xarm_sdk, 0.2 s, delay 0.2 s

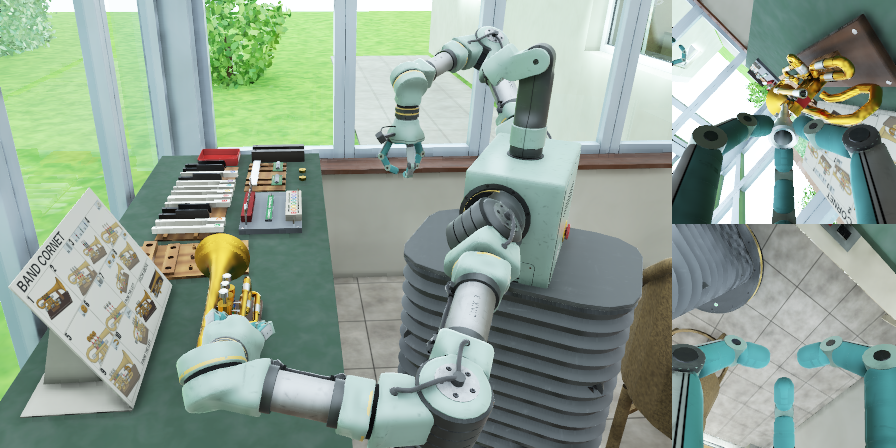R 345 -219 218, 0 0 -100, 60 -80 0, 27, tips 0 -22 132, 18 11 133, -19 11 133. L 348 506 188, 44 -81 -39, 2 45 -89, 21, tips 0 18 146, 16 -10 146, -16 -10 146. Base. Camera -123 1114 735, 40 -81 -43, -90 -45 0
right.set_servo_cartesian([344.7, -219.4, 218.0, -179.8, 0.0, 37.2])
right.set_gripper_position(161)
right.move_thumb(0.0, -21.6, 132.3)
right.move_index(18.2, 10.6, 133.0)
right.move_middle(-18.8, 11.0, 132.7)
left.set_servo_cartesian([348.5, 505.7, 188.3, -113.8, 12.5, -156.6])
left.set_gripper_position(125)
left.move_thumb(0.0, 17.6, 145.9)
left.move_index(16.0, -9.6, 146.0)
left.move_middle(-16.4, -9.6, 145.6)
base.move(0.0, 0.0, 0.0)

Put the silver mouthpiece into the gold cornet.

right.set_servo_cartesian([344.4, -219.3, 218.1, -179.8, 0.0, 37.2])
right.set_gripper_position(160)
right.move_index(17.9, 10.8, 132.5)
right.move_middle(-18.7, 10.9, 132.8)
left.set_servo_cartesian([350.0, 510.4, 149.8, -98.4, -8.0, -149.2])
left.set_gripper_position(35)
left.move_thumb(0.0, 6.0, 140.6)
left.move_index(1.0, -0.3, 137.8)
left.move_middle(-1.6, -2.4, 137.7)
base.move(-0.1, 0.1, 0.0)
